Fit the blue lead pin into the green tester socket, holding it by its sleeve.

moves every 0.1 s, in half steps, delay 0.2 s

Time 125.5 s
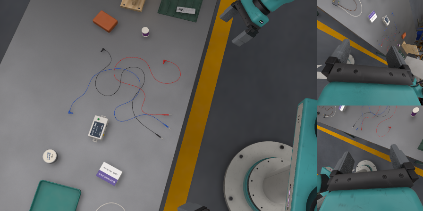C571 R551738391433566466471520594094 L512720248440573531487453587094

hold
R499502496500498500500
R493504491500492502494
R486508484498484502500
R481514475496478501493
R476520466495470503500
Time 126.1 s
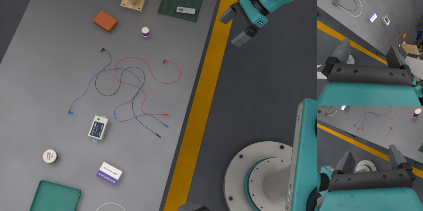C571 R550738390434566463467520592088 L512720248440573531487453587094

R471524462495464505494
R469524459495462505500
R470524457495462505494
R469526459495462505500
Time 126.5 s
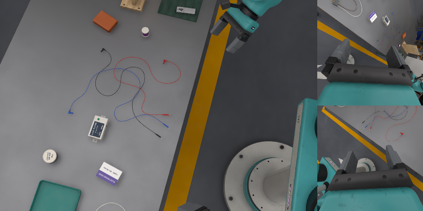C571 R544743383443562446447522582075 L512720248440573531487453587094

R471526460495462505494
R471526460495462505500
R471528460495462505494
R471528462495464503500
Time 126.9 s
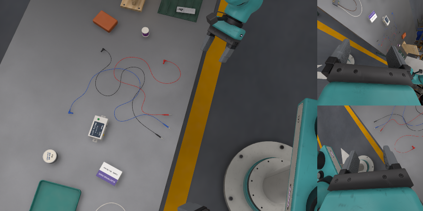C571 R538748374459558430425521562063 L512720248440573531487453587094

R471528462495464503494
R471530460495462505500
R473530462495462505493
R473532462493462505500
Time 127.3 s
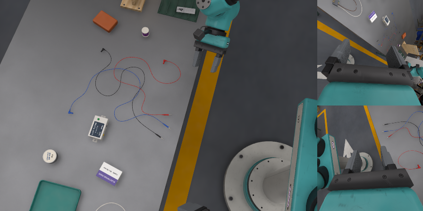C571 R531754365478554419410520538051 L512720248440573531487453587094

R473530462493462505494
R473532462495464505500
R473532462495464505496
R471534464495462505500
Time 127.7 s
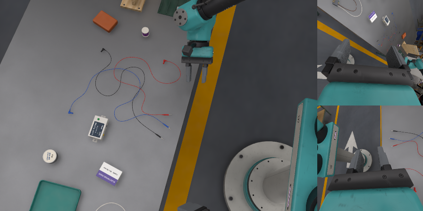C571 R525761357500550413402517510038 L512720248440573531487453587094

R473534464495462505500
R473534464495462505500
R472536466495464505500
R472536466495464503500
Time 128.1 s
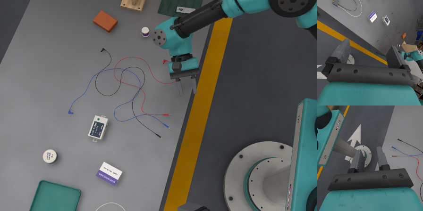C571 R519768350523547415403513481034 L512720248440573531487453587094

R473536464495462503497
R473538464497462506500
R472538466495462505500
R471538466495462505500
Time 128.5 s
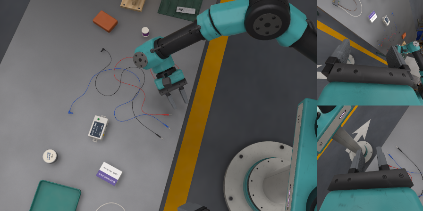C571 R513775342544545423411509454031 L512720248440573531487453587094

R471540466495464505500
R474538468495466505500
R478534473495468503500
R483524479497476504500
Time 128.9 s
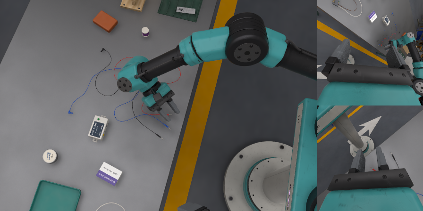C571 R507784335562545436427503431031 L512720248440573531487453587094

R488518486500484502500
R495510495500492502500
R498504498
hold
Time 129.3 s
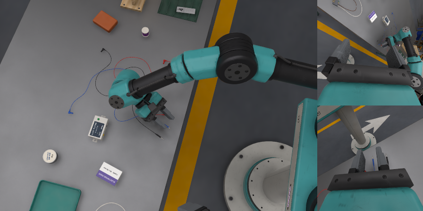C571 R504789331571545446439501421031 L512720248440573531487453587094

hold
R500502500500500500497
R498510502
R495520503500500500494
R495530503
